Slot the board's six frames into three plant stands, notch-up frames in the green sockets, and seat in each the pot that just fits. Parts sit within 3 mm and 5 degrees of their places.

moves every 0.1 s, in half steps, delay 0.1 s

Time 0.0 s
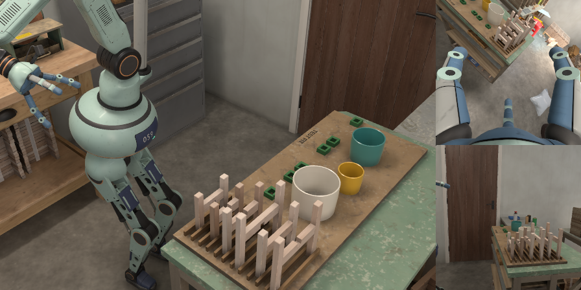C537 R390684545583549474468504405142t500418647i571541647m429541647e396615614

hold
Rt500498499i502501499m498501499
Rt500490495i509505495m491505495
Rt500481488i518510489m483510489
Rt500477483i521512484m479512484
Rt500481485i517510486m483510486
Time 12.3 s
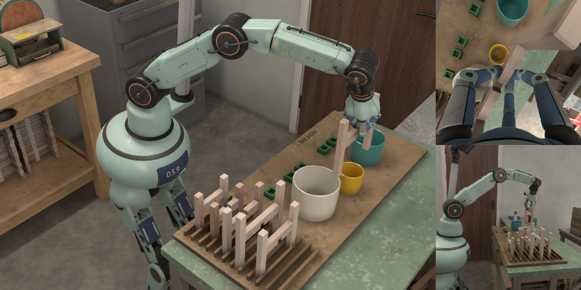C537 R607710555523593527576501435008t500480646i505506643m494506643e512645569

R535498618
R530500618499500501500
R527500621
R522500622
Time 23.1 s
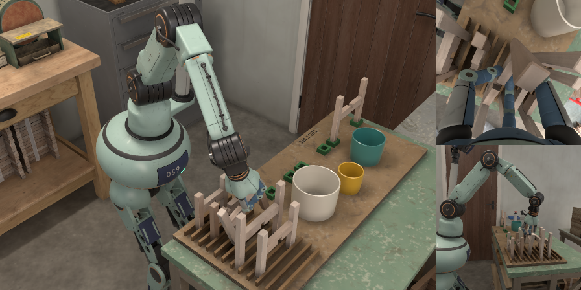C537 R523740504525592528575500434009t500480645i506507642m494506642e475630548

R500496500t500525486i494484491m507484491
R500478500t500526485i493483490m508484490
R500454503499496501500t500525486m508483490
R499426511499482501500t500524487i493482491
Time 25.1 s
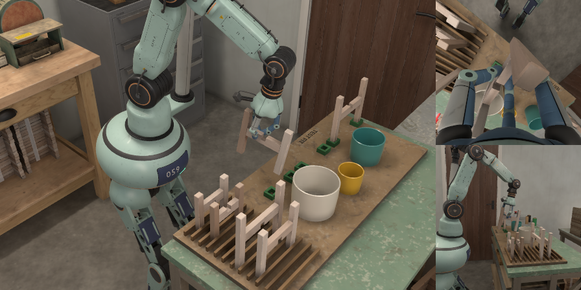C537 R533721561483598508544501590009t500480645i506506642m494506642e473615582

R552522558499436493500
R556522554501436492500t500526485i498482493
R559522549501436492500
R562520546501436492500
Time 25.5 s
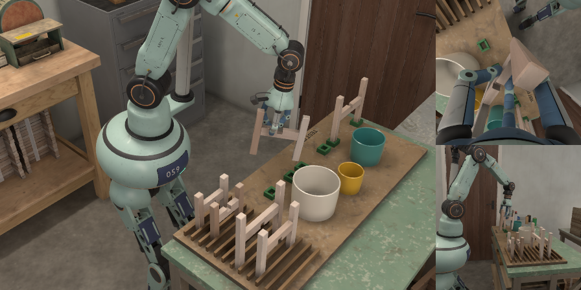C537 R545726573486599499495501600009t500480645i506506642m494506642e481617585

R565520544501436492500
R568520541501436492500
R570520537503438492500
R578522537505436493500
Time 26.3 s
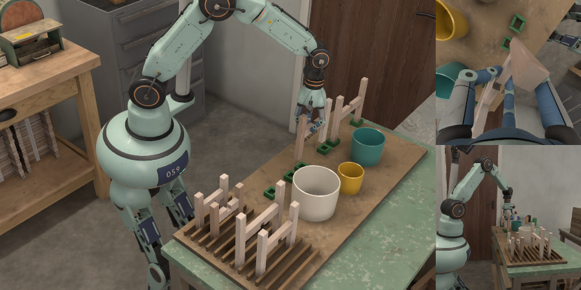C537 R575738589498600495424501565009t500480645i506506642m494506642e502629590

R508532503501498499500
R500524500
R499516499
Rt500527484m503482493
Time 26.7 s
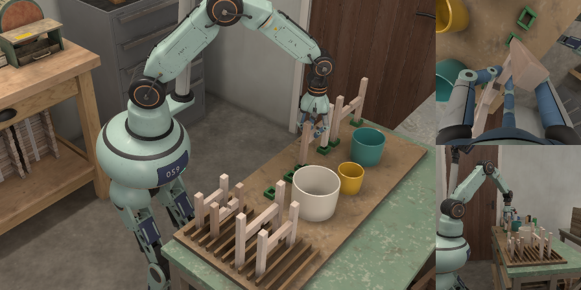C537 R576743589498600496423501564009t500480645i506506642m494506642e505632590

hold
hold
R500502500500502497500
R501504501
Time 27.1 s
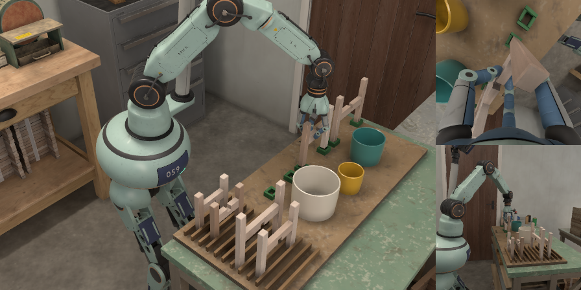C537 R576744589499600496424502565009t500480645i506506642m494506642e505632590

R500512500
R499520501
R500524500
R500522500
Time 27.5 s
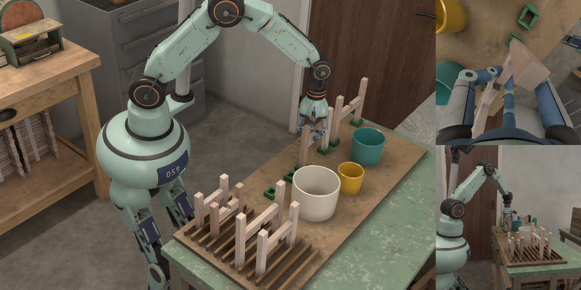C537 R576747589499600496424502565009t500480645i506506642m494506642e506633590

R500518500
R500512500
hold
hold
Rt500515493i498493497m503493497
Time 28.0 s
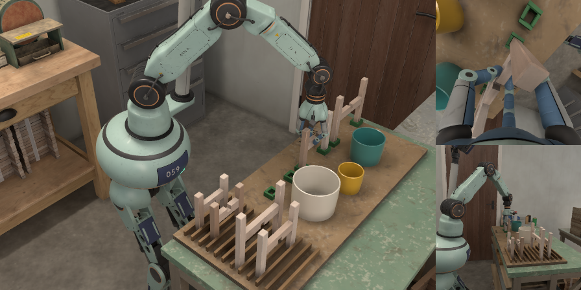C537 R576750589500600496424502565009t500480645i506507642m494507643e507634590

Rt500499500i499500500m501500500
Rt500498500i502501500m498501500
Rt500496500i504502500m496502500
Rt500494500i511505501m489505501
Rt500492501i515506503m485506503
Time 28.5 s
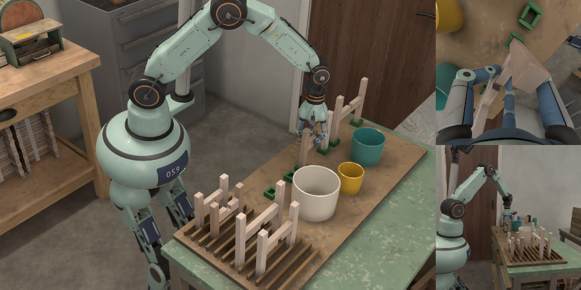C537 R576750589499600496424502565019t500475646i510509643m489509643e507634590

Rt500496501
Rt500501501i507502503
Rm497501501
Ri502500501m499500501
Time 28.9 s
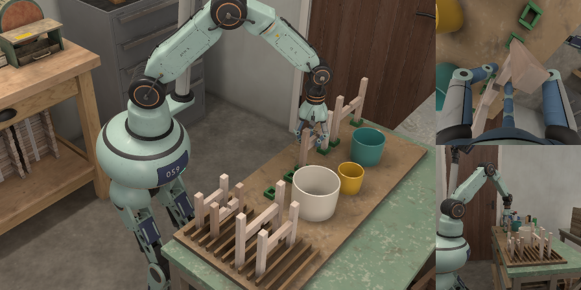C537 R576750589499600496424502565037t500473647i522513647m477513646e507634590

R500496500m499500501
R500478500
R500454500
R500426500
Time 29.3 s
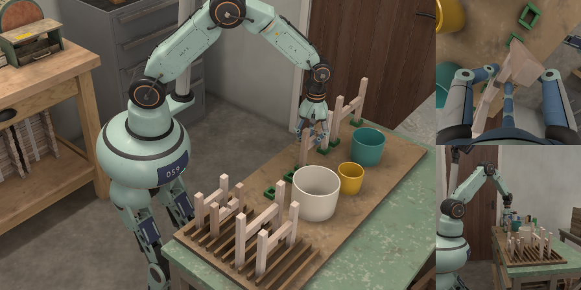C537 R576745589500600496424502565038t500473647i523513647m477514647e505632590

R500406500
R500410500
R498426494
R492450473500500503500
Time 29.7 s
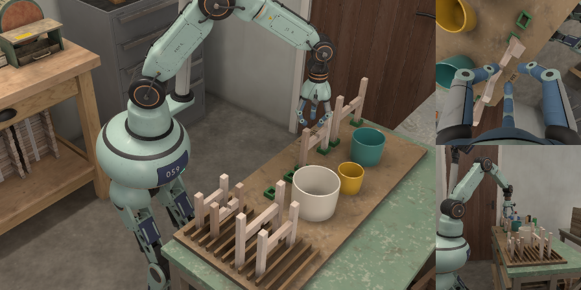C537 R576727589500600496424502565038t500474647i523513647m477514647e498626590

R484470445497500505500
R474484416491500511500
R467492396488500516500
R465494384485500519500
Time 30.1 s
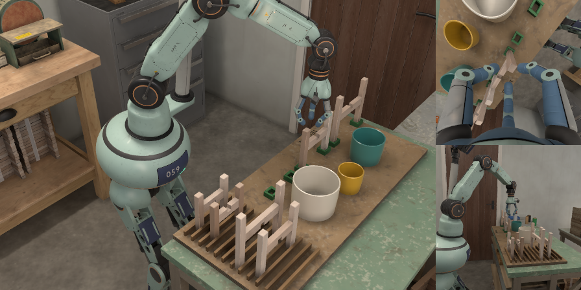C537 R571722572493599491424500565038t500474647i523513647m477514647e495625586

R463496383483500520500
R462496381483498520500
R463494383483498520500
R463494383483500520500
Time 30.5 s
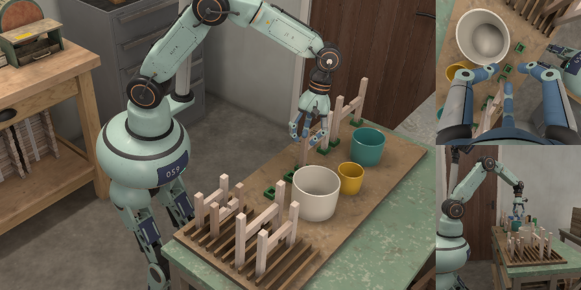C537 R563721546479596480423497564038t500474647i523513647m477514647e497628579

R463496383483500520500
R463496383483498520500
R463496383482498522500
R465496384483498520500
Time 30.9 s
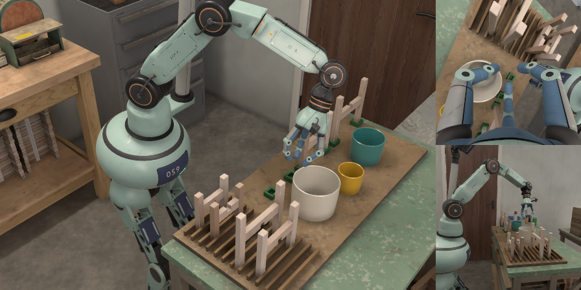C537 R554720520465588469424493564038t500474647i523513647m477514647e500633571

R465496384483498520500
R465496384485500519500
R468500395485500516500
R474508416489498512500
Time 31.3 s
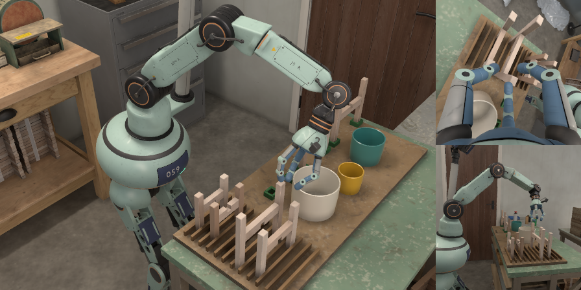C537 R546719495454579460425489565038t500474647i523513647m477514647e503640561

R484518442494498505500
R492526470
R498532491
R500526500
